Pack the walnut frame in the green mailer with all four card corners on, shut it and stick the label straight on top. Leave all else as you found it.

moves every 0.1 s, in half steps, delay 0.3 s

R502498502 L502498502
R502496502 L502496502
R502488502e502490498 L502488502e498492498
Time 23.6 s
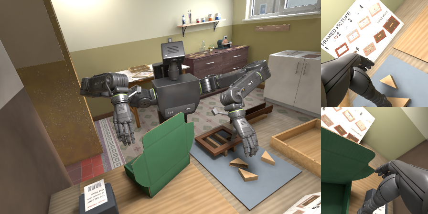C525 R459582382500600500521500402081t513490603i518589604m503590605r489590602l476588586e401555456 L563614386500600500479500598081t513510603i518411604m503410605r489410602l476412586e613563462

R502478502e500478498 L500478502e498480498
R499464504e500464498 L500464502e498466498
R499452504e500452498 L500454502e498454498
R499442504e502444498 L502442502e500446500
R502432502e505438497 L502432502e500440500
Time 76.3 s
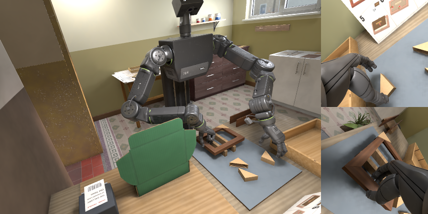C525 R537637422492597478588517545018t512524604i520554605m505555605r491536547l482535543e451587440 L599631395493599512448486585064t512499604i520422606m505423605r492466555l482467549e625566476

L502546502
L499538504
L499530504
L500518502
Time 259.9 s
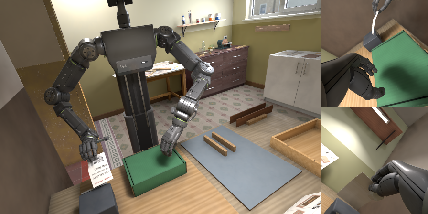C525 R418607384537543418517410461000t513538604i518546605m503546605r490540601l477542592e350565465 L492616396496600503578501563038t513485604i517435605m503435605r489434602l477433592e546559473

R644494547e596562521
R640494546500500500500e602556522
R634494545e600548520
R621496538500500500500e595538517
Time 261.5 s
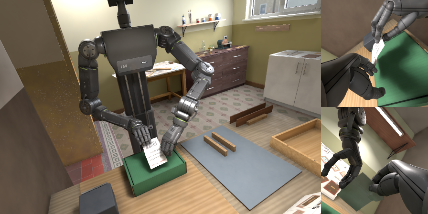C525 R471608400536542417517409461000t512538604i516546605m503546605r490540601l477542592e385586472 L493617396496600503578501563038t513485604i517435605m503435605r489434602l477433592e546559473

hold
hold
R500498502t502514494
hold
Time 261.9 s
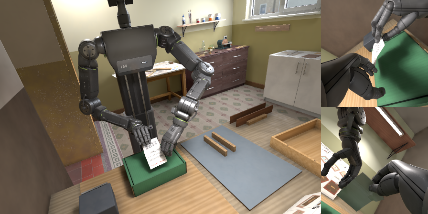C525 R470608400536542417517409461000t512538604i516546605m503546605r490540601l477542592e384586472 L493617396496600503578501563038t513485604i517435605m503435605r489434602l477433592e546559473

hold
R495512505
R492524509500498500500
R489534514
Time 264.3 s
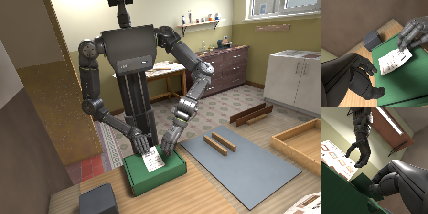C525 R466627408537542417517409461000t512537604i516546605m503546605r490540601l477542592e387587474 L493617396496600503578501563038t513485604i517435605m503435605r489434602l477433592e546559473

L425526479
L419532476
L423536478
L444540485
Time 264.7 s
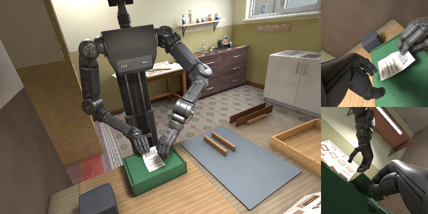C525 R466627408537542417517409461000t512537604i516546605m503546605r490540601l477542592e387587474 L487619394495600503578501562038t513485604i517435605m503435605r489434602l477433592e542560471

L469542492
L488538500
L498530502
L499518504
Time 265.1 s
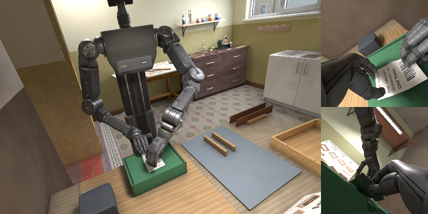C525 R466627408537542417517409461000t512537604i516546605m503546605r490540601l477542592e387587474 L475625391496600504578501562038t513485604i517435605m503435605r489434602l477433592e532563465

hold
L502506502
Lt500501500
hold
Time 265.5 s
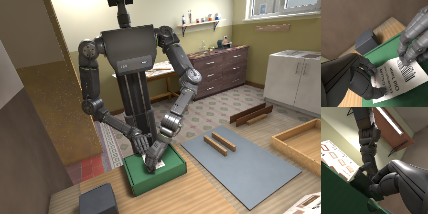C525 R466627408537542417517409461000t512537604i516546605m503546605r490540601l477542592e387587474 L474629390495600503578502562038t513485604i517435605m503436605r489434602l477433592e528564465

hold
Rt501507498i500494498m500497499 Lt499501501
Rt500501500i500501500m500499500 Lm500499501
Rt500499500m500501500r500501500l500501500
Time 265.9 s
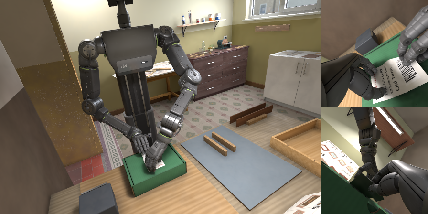C525 R466627408537542417517409461000t512537604i516545605m503546605r490540601l477542592e387587474 L474629390495600503578502562038t513486604i517435605m503436605r489434602l477433592e528564465

Rt500498500i500502500m500502500r500502500l500502500 Lm500499501
Rt500498500i500502500m500503500r500503500l500503500
Rt500497500i500503500m500503500r500504500l500504500
Rt500489499i500508500m500507500r500510500l500510500
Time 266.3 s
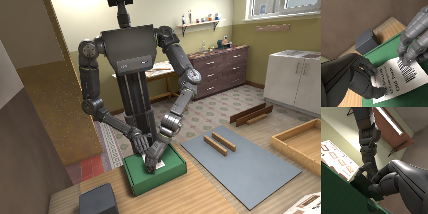C525 R466627408537542417517409461000t512536605i516547605m503547605r490540601l477543592e387587474 L474629390496600503578502562038t513486605i517435605m503436605r489434602l477433592e527564465

Rt500487499i501506500m500505500r500510501l500508500 Lm500498501
Rt500488499i501503500r500508501
Rt500493499r500504501l500504500
Rl500503500 Lt498501499
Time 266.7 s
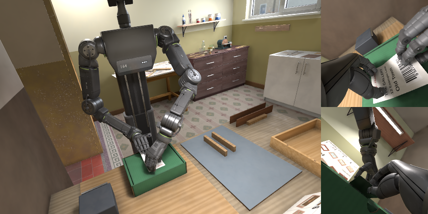C525 R466627408537542417517409461010t512529605i516552605m503552605r490548601l477550592e387587474 L474629390496600503578502562038t513486605i517435605m504436605r489434602l477433592e527564465

hold
R499498504t501500500
R499496504t500501500 Lm499497502
R498492508t500502501
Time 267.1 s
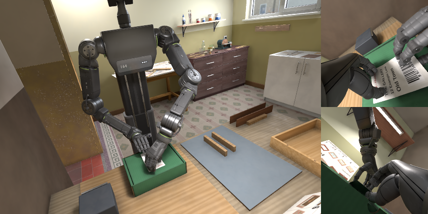C525 R466627408537542417517409462020t513521604i517553605m503554605r490553602l477555592e387587474 L474629390496600503578502562038t513486605i517435605m504436605r489434602l477433592e528564465

R493488517
R488486530t500503500 Lt500500501
R481488543t500503500e470494518 Lt501500500m499496502
R476490558
R471494576 Lt501500500
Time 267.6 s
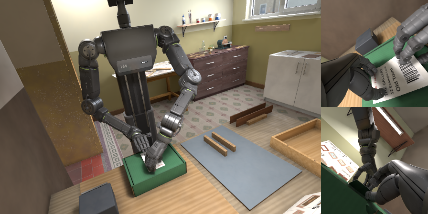C525 R465625409537542417517409461019t512522604i517553605m503554605r490554602l477556592e385586475 L474629390495600503578502562038t511487604i517435605m503436605r489434602l477433592e528564465

R471506582506502501500 Lm500496502
R477526575515502505500
R489546553524502511500
R500560529532502515500
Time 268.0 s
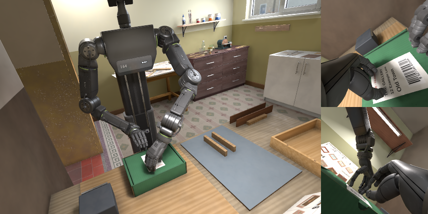C525 R462624417537543417517409461017t513524604i517553605m503554605r490554602l477556592e381585479 L474629390495600503578502562038t512486604i517435605m503436605r489434602l477433592e528564465

R508562510532500515500 Lm500495502
R511554496526500511500
R513540488519500508500
R510528482
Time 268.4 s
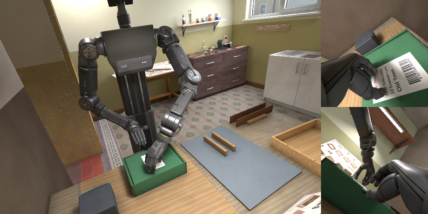C525 R459630427534553422521415451016t513525604i517553605m503554605r490554602l477556592e379584486 L474629390495600502578502562038t512486604i517435605m503436605r489434602l477433592e528564465

R507516483
R504508489
hold
hold
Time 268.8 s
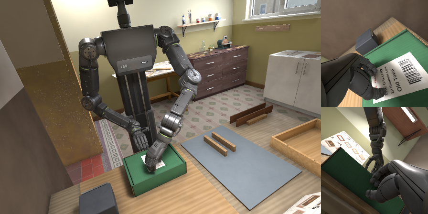C525 R461638426530564429525423441016t513525604i517553605m503554605r490554602l477556592e382585486 L474629390495600502578502562038t512486604i517435605m503436605r489434602l477433592e528564465

Rm501501500 L497506514
L493506527m500495501
L486506540
Rm500502501 L482506547
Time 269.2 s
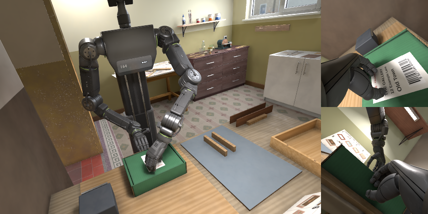C525 R462639425530564429525423441016t513525604i517553605m503553605r490554602l477556592e383586485 L474629390495600502578502562038t512486604i517435605m503436605r489434602l477433592e528564465

L480506551e520508522
L480506551m501500501
L480506551
Rm500502502 L480506551m502502501
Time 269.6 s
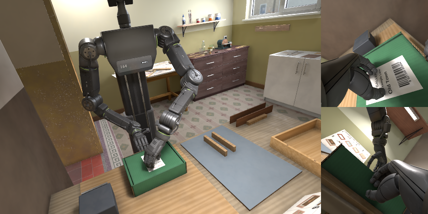C525 R461639425530564429525423441016t513525605i517553605m504553604r490554602l477556592e383586485 L472629396495600502578502562040t512486604i517435605m502431605r489434602l477433592e530566468

Rm500503502 L479506553m502503501
L482504551
L486496540m501503501
L491488527
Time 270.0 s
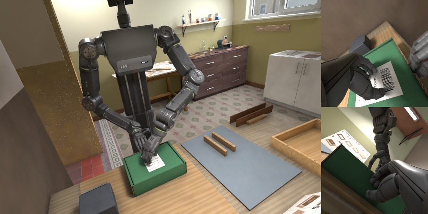C525 R462639425530564429525423441016t513524605i517553605m504552605r490554602l477556592e383585485 L469630403495600502578503562040t512486604i517435605m503432606r489434602l477433592e533567472

Rm500503501 L495486513m500502500
Lm499501499
L499494504m499500499
hold
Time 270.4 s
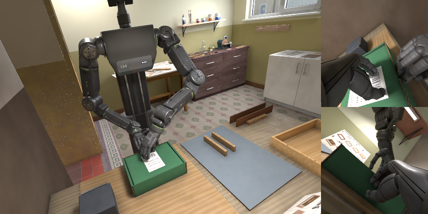C525 R462639425530564429525423441016t513524605i517553605m504554606r490554602l477556592e383586485 L467629409495600503578502562039t512486604i517435605m505435606r489434602l477433592e535569475

Rm499502500
hold
L504496493t500495500i500505500m500506500r500506500l500505500
L511488478t500489500i500510500m500512500r500511500l500511500
Rm500501499 L520486453t500488500i500511500m500512500r500512500l500512500
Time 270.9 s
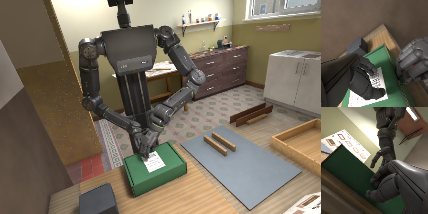C525 R462639425530564430525423441017t513524605i517553605m503555606r490554602l477556592e383585485 L467628409496600503578501562038t512486604i517435605m504436605r489434602l477433592e535569475

L531488429t500489500i500511500m500511499r500512500l500511500
Rm501500500 L538492412i500504500r500505500l500505500
Rm501499500 L542494404i500505500r500504500l500504500
L536502420t501500500i500501500m499500500
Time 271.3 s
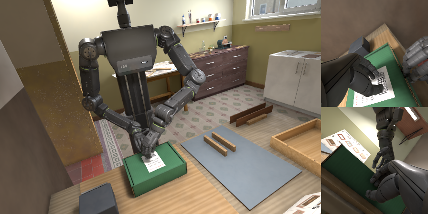C525 R462639425530564430525423441017t513524605i517553605m503555605r490554602l477556592e383585485 L468627405495600503578501562018t512476604i517445605m504447606r489445602l477444592e535568473

Rm500499500 L525516448t501493498i500505499m500502500
L510524482t500498500i500502500m500500501
L496522509t500494498i500503499m500501500
L488514530t501487495i500507497m500504498
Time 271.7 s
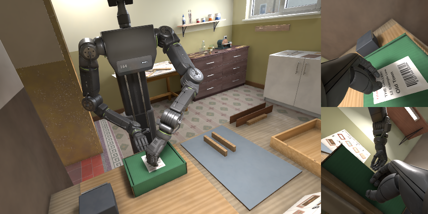C525 R462639424530564430525423441017t513524605i517553605m504554605r490554602l477556592e383585485 L475626390495600504578501562008t513472604i517450605m503451605r489451602l477450592e530563465

L484508542t500501501i500499501m500499500
L480504547m500498501
L480502549i500498501m500496502
L480504551t500504501
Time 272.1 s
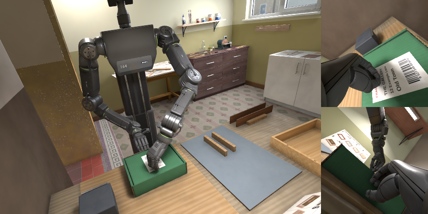C525 R462639425530564430525423441017t513524605i517553605m503554605r490554602l477556592e383585485 L474630391495600503578501562000t513463602i518455604m503455604r489451602l477450592e528564464

L480504551i500499500
L479504553m500498501e518510524
L479504553t500503500
L480504549m500498502
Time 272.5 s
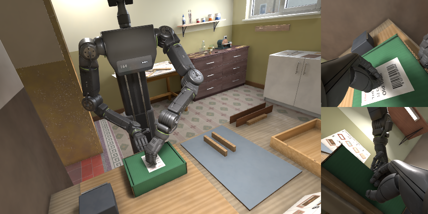C525 R462639425530564430525423441017t513524605i517553605m503554605r490554602l477556592e383585485 L471630398496600503578502562003t512468604i518452605m503452605r489451602l477450592e531566469

L481504545
L485504536t501501501
Lt501499501
Lt500498500m500497502
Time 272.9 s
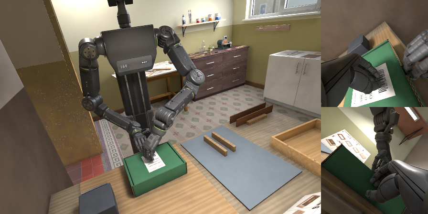C525 R462639425530564430525423441017t513524605i517553605m503554605r490554602l477556592e383585485 L468630405496600503578502562006t512471604i517452605m503452605r489451602l477450592e534568473

hold
L499504506
hold
hold
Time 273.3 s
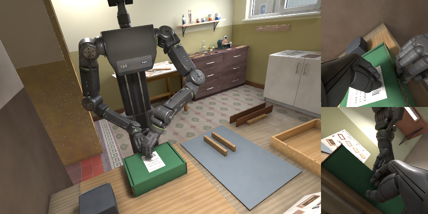C525 R462639425530564430525423441017t513524605i517553605m503554605r490554602l477556592e383585485 L467630409496600503578502562005t512469605i517452605m503452605r489451602l477450592e535569475

R495496513t500497500i500504500m500503500r500504500l500503500 L499492504t500503500i500498500m500494501r500498500l500497500
R491494525t500492500i500509500m500509500r500509500l500509500e485496505 L501478504t500508500i500492500m501488501r500492500l500493500
R481486535t500489500i500512500m500511500r500512500l500511500 L512460511t500514500i500487500m501485500r500490500l500488500
R472476537l500509500 L524448521i500488500m500488499l500489500
R460458529 L540440533m499495499r500492500l500492500
R449440518 L553436541
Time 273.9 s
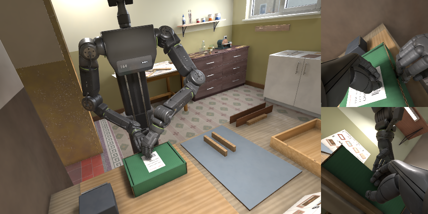C525 R461639426530564430525423441023t512522605i517557605m503557605r490557602l477559592e382585486 L467629409496600503578502562011t512472605i517449605m503447606r489449602l477447592e535569475

R442426507 L558434544m500501500
R438420502 L556440544
R438422502 L548452536
R443428501 L535464527
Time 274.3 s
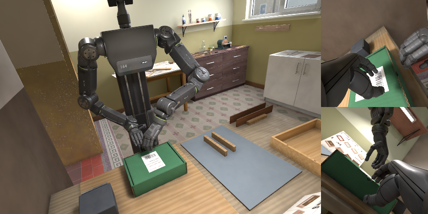C525 R454632431530565430525424441040t512513605i517566605m503565605r490566602l477568592e371581490 L473619414496600503578502562034t512483604i517437605m503437605r489437602l477436592e546565481

R453442503 L521478516
R465456501
R480474500
L500498502
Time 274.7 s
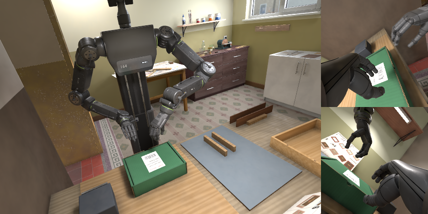C525 R446621431530565430525424440040t512513605i517566605m503565605r490566602l477568592e362575491 L480611419495600503578502562034t512484604i517437605m504437605r489437602l477435592e552562485

hold
hold
hold
hold
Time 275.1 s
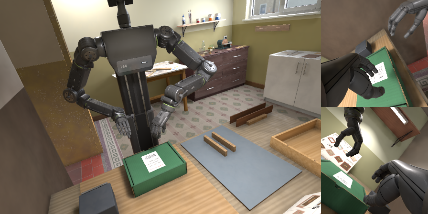C525 R441616431530565430525424441040t512513605i517566605m503565605r490566602l477568592e357571491 L482610420496600503578501562034t512484604i517437605m504437605r489437602l477435592e553561485

hold
hold
hold
hold
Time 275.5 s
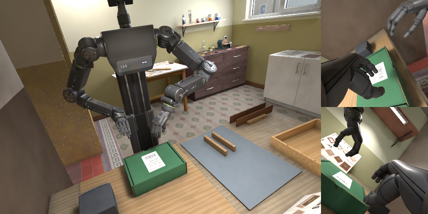C525 R441615431530564430525423441040t512513605i517566605m503565605r490566602l477568592e357571491 L482610420496600503578501562034t512484604i517437605m504437605r489437602l477435592e553561485

hold
hold
hold
hold
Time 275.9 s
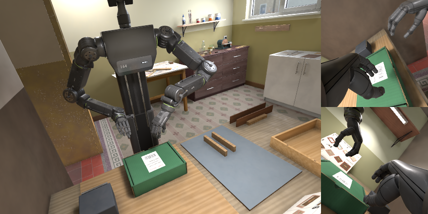C525 R441616431530564430525423441040t512513605i517566605m503565605r490566602l477568592e357571491 L482610420496600503578501562034t512484604i517437605m504437605r489437602l477435592e553561485

done
